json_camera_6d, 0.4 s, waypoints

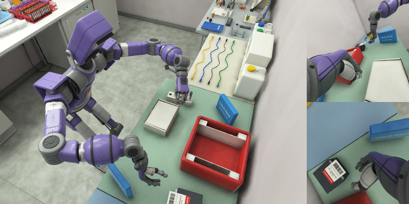R 32 336 879, 87 42 26, -50 69 53, 43, tips 15 18 124, 24 76 126, 6 76 125, -10 40 66. L 134 -2 1120, -13 84 53, -16 -54 82, 0, tips 15 -42 124, 21 -52 126, 5 -51 125, -12 -51 122. Base. Camera 993, 0 -65 -76
{"right": {"position": [0.032, 0.336, 0.879], "rotation": [-0.041, 0.587, -0.809, -0.497, 0.690, 0.526], "gripper": 0.043, "thumb": [0.015, 0.018, 0.124], "index": [0.024, 0.076, 0.126], "middle": [0.006, 0.076, 0.125], "ring": [-0.010, 0.040, 0.066]}, "left": {"position": [0.134, -0.002, 1.120], "rotation": [-0.978, -0.021, -0.208, -0.163, -0.544, 0.823], "gripper": 0.000, "thumb": [0.015, -0.042, 0.124], "index": [0.021, -0.052, 0.126], "middle": [0.005, -0.051, 0.125], "ring": [-0.012, -0.051, 0.122]}, "base": [0.000, 0.000, 0.000]}

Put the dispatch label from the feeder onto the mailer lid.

{"right": {"position": [0.024, 0.384, 0.849], "rotation": [-0.260, 0.717, -0.647, -0.461, 0.497, 0.735], "gripper": 0.043, "thumb": [0.015, 0.018, 0.124], "index": [0.024, 0.076, 0.126], "middle": [0.006, 0.076, 0.125], "ring": [-0.010, 0.040, 0.066]}, "left": {"position": [0.120, -0.011, 1.134], "rotation": [-0.985, -0.164, 0.060, 0.148, -0.602, 0.785], "gripper": 0.000, "thumb": [0.015, -0.045, 0.123], "index": [0.022, -0.049, 0.125], "middle": [0.004, -0.050, 0.125], "ring": [-0.012, -0.051, 0.122]}, "base": [0.000, 0.000, 0.000]}
